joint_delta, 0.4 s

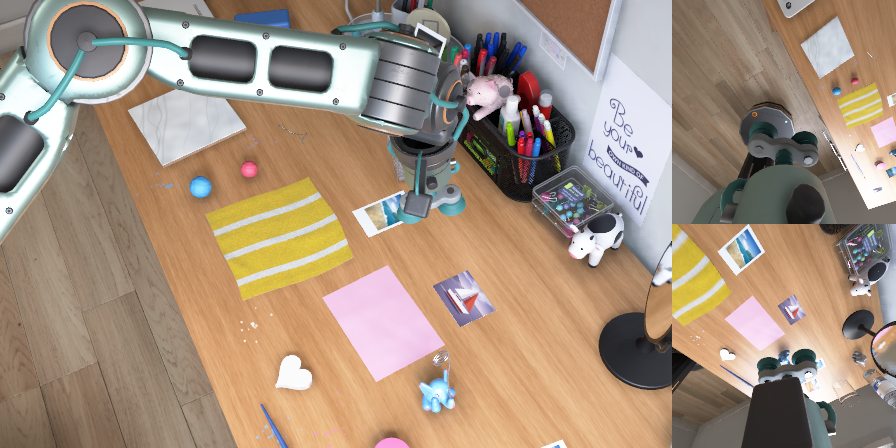R joints 125 17 -59 74 -52 -39 -35, 515 -629 954, 5 -8 -100, 45 -89 9, 40. L joints 144 -15 39 67 42 -72 -1, 556 -31 1125, 0 0 -100, 0 -100 0, 40. Torso joints 605. Camera -65 -769 1707, 55 25 -79, 33 -94 -7

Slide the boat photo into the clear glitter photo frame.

R376594561348522544438500 L500499499499500499500500
